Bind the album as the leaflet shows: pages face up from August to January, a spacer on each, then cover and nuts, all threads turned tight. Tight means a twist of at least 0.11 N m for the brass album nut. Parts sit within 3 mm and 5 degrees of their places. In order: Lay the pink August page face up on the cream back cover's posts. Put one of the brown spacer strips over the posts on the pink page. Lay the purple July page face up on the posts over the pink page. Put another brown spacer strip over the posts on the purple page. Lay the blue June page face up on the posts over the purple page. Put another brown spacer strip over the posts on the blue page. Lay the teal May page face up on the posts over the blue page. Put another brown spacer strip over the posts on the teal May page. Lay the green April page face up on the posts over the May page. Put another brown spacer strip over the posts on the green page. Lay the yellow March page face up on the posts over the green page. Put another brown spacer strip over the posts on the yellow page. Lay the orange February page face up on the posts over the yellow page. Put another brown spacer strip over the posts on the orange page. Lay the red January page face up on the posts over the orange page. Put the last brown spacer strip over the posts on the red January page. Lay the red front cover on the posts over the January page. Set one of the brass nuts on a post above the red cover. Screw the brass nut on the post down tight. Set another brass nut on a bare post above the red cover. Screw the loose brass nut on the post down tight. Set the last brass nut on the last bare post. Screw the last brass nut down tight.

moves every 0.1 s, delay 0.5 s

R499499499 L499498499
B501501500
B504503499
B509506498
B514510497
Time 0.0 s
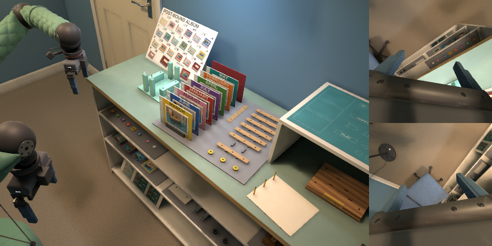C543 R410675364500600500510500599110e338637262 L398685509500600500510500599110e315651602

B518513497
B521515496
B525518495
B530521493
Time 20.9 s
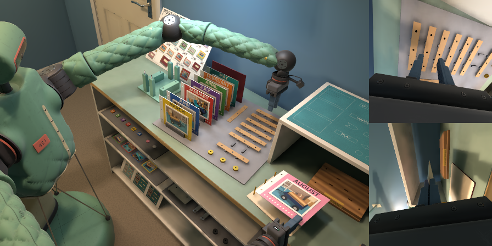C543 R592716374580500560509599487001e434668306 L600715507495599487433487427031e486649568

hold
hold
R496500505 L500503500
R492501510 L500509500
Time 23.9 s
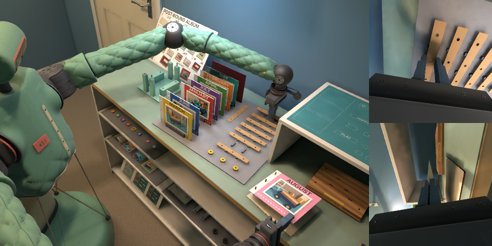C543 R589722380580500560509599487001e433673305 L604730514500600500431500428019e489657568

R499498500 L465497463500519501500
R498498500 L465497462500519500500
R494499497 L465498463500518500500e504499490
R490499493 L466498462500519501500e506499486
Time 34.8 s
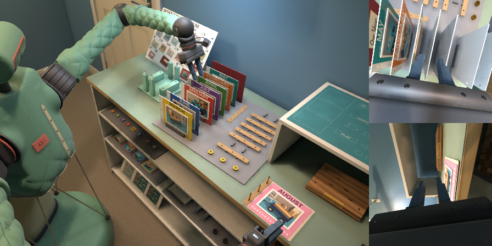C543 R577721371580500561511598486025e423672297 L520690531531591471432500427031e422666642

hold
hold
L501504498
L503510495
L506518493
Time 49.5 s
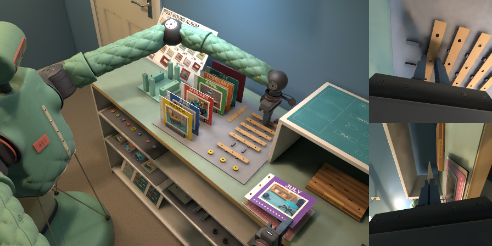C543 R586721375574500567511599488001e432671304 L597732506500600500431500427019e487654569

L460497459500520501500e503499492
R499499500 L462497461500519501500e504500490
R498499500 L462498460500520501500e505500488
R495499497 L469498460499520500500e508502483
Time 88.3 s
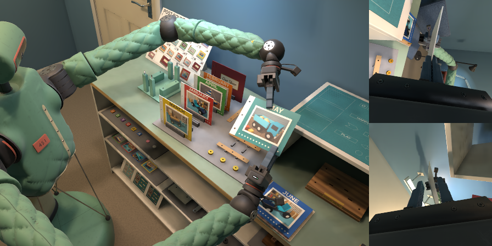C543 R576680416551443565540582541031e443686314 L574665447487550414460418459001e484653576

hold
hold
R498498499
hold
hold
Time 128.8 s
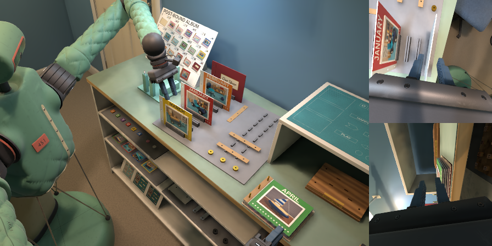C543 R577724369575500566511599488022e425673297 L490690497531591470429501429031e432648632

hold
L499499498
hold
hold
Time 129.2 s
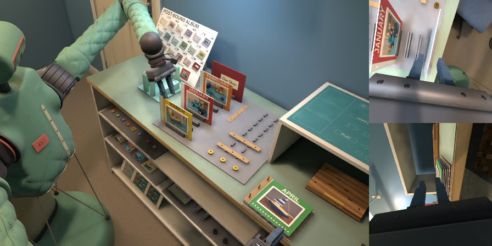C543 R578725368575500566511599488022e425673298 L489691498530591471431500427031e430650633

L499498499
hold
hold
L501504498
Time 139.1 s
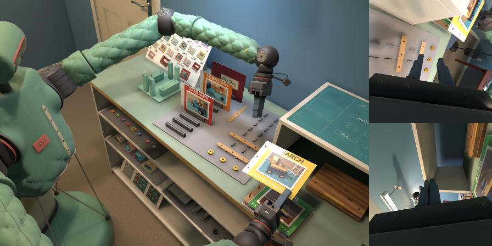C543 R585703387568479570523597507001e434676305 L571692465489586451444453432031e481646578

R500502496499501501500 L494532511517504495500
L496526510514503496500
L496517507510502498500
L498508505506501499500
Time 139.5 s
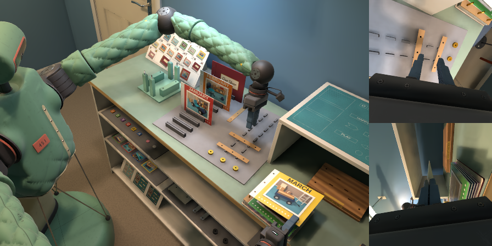C543 R589714373574497568512599491001e432670305 L569708470493597475436477427031e482643574

L498502502
hold
hold
hold
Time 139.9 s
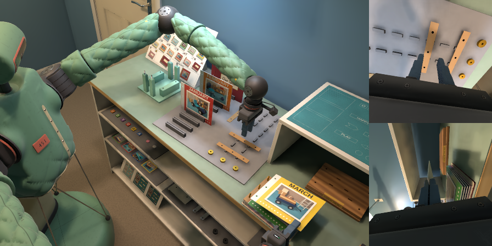C543 R589716371574500567510599489001e432669305 L567720474499600497432497427031e483640569

hold
hold
R499499502
hold
hold
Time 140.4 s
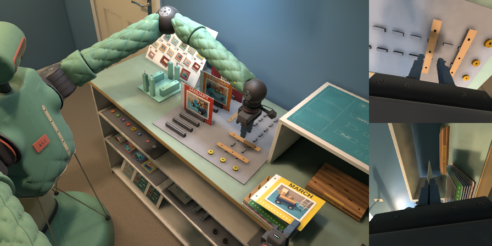C543 R589716371574500567510599489001e432669305 L567722475500600500431500427031e483639567

hold
R495499505 L500503501
R491500510 L501509501
R489501512 L501517501
R491501511 L500520500
R494501507 L499518500e508512491
R497501504 L499513501e507509491
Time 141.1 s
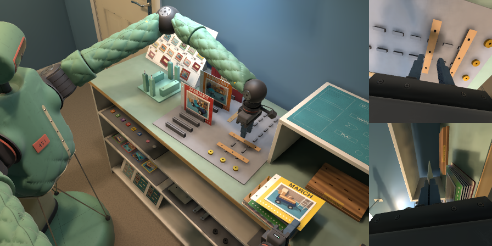C543 R589716371574500567510599489001e433669305 L567722475500600500431500427031e483639567

R498500501 L499507501500500499500
R498501501 L499503500
R499502500 L499500500
R499503500 L499501500
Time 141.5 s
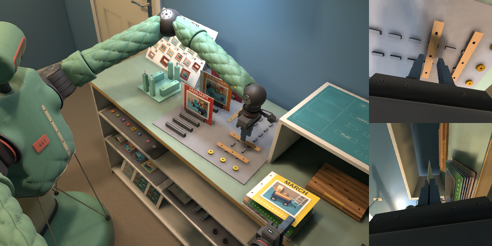C543 R586717375575500567510599489001e431670303 L568729475499600500431500427031e485643567

R499503500
R499502501
hold
L499498501
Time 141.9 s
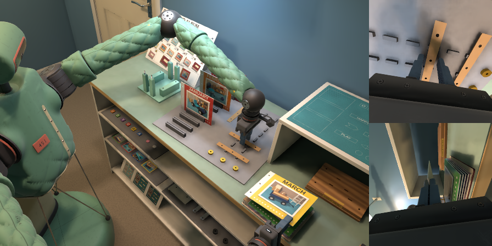C543 R585718376575500567510599489001e431671303 L568733475500600500431500427031e485643567

L499498501500500500469
hold
hold
hold
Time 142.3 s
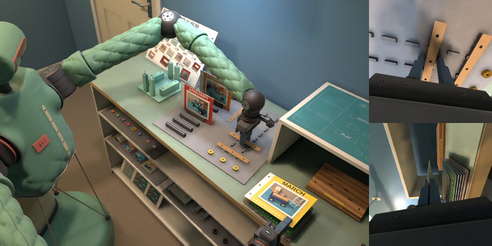C543 R585720376574500567510599489001e431672303 L568734475500600500431500427031e485644566

hold
hold
hold
hold
L499499501
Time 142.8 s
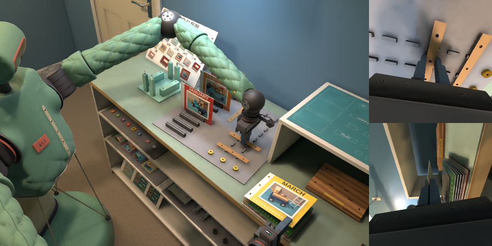C543 R585720376574500567511599489001e431672303 L568733475500600500431500427019e485644567

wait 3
R499499500 L499498501
R499502500 L499492501
R499505500 L498484500
R498506501 L493475495500504500500
R498505501500500500521 L486472489500509500500
L479478482500514500500
L477490477500517500500
R499499501 L485497474500519500500e510504480
R499499500 L497498474500519501500e513507474
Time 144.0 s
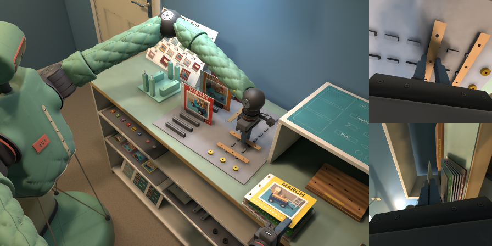C543 R585722376574500567510599489001e431673303 L568731475500600500431500427019e485643567

R495499497 L503497472500520501500e515510470
R491499492 L505498472499520500500e515513470
R486498488 L505497473499519499500
R483497486 L506496474500519499500
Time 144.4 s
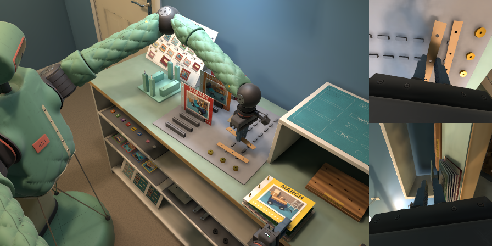C543 R585723376574500567510599489022e431674303 L560723468501600500419501441019e484639566

R485497488 L506496474500519500500
R489499491 L506497474500519500500
R493500496 L507498474500519500500
L507499474500519500500
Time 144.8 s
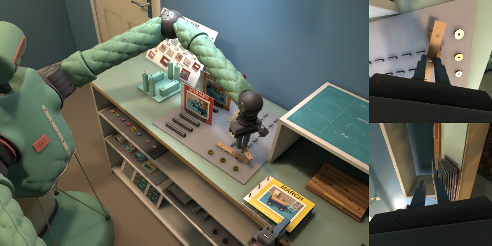C543 R584724375574500567510599489022e430674302 L560723457500600500406500466019e487640558

R499498501 L508497474499520500500
L508497474499519499500
L508497474500519499500e509512464
L507497474500519500500e508512462
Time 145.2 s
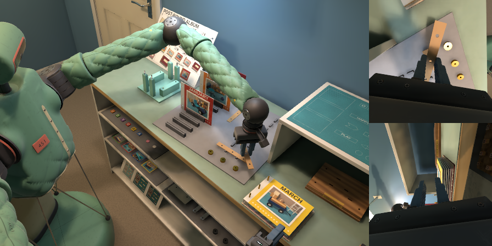C543 R578723369575500567510599489022e425673297 L563722445500600500400500493019e491643548

L507497473500520500500
L508498474500520500500
L508498475500519499500
L508498474499519499500
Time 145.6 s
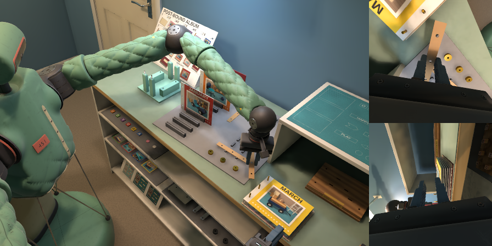C543 R577723369574500567510599489022e424673297 L566721433500600500402500522019e494647537

L507499476499518500500
L506499479500516500500
L504502485500511499500
L502506491500507499500
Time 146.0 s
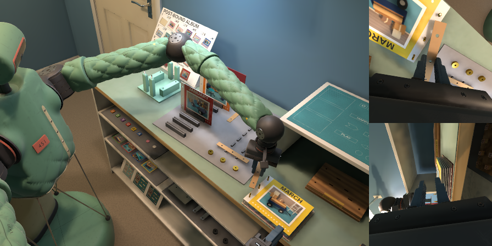C543 R577723369574500567510599489022e424673297 L570721422499600501413499548019e496650525

hold
hold
L500498502
hold
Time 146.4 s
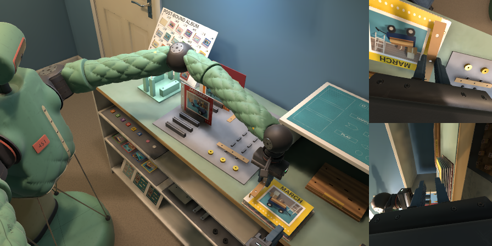C543 R577723369574500567510599489022e424673297 L573721411500600500428500570019e497654513

hold
hold
L497498503
L494499506
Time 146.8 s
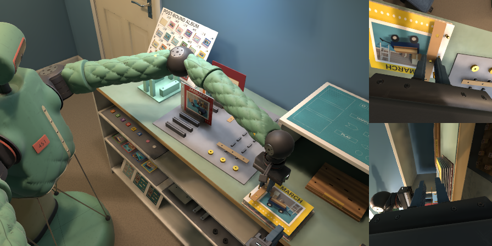C543 R577723369574500567510599489022e424673297 L574723409500600500433500574019e497655511

L492499508
L491500509
L491499509
L493500507
L496500504
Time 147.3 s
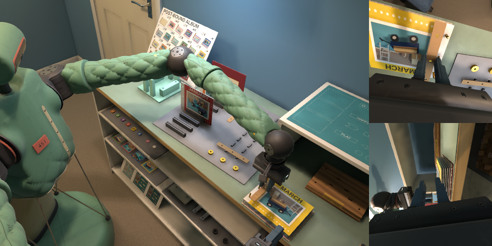C543 R577723369574500567510599489022e424673297 L573723409500600500433500574019e497655511

L498501502
L499501501
L499502501
L499503501
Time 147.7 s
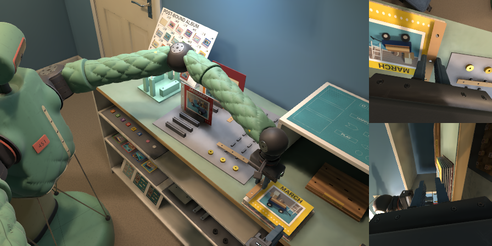C543 R577723369574500567510599489022e424673297 L570723412501600500433500574019e497654516

L499504501
L499504501
L499502501
L499500502
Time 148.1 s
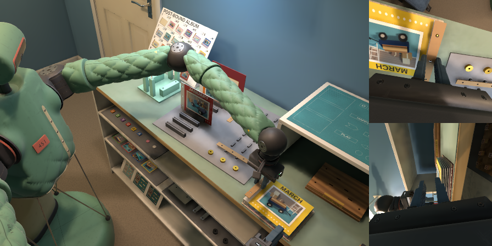C543 R577723369574500567510599489022e424673297 L570725413500600500433500574019e497654517

hold
hold
hold
L499501500
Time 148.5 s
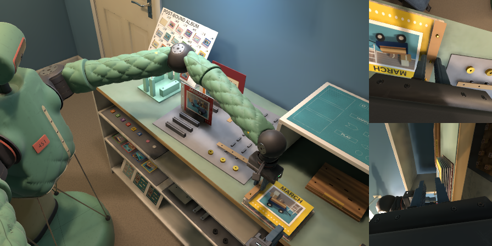C543 R577723369574500567510599489022e424673297 L570727413500600500433500574019e497656517

L499503500
L499504501
L499504501500500500512
hold
L499500501
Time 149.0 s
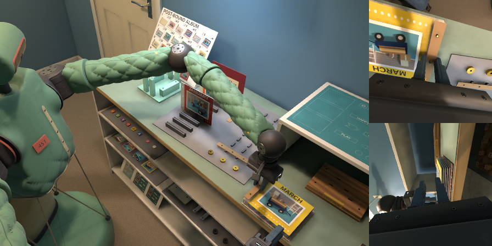C543 R577723369574500567510599489022e424673297 L570727413500600500433500574019e497656517

hold
L499497502e501505490
L499492502
L499484502
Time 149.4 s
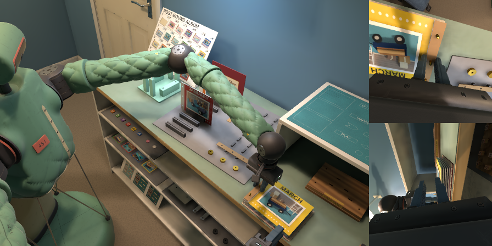C543 R577723369574500567510599489022e424673297 L570729413500600500433500574025e498657517

L496475508499497500500
L494469518498494500500
L490472533496489500500
L487477546495485500500
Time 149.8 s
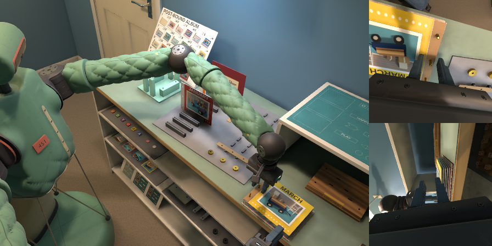C543 R577723369574500567510599489022e424673297 L570729413500600501433500574031e498656517

L485481552494483500500e492492552
L484482552494482500500e489492552
L484483550495482501500e487495549
L485483550495483501500e486498548
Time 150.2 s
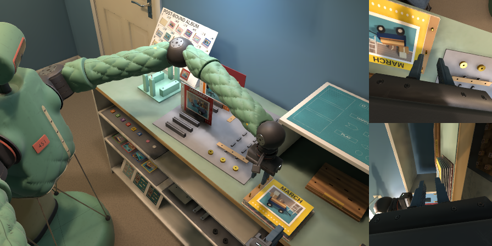C543 R577723369574500567510599489022e424673297 L568719417500600499429501570031e496652521

L485483550495483501500e484499548
L485482552495482500500e481499549
L485483550495483500500e480501546
L485482551494483500500e478502546
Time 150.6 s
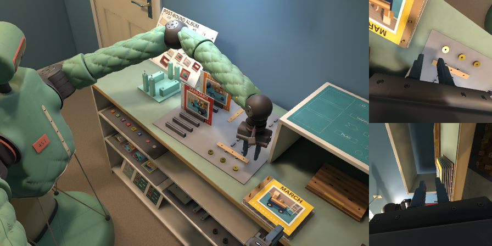C543 R577723369574500567510599489022e424673297 L563712438502600491414507550031e492645546

L485483550494483501500e477503543
L485483550495483501500
L486482550495483500500
L486482551495482500500
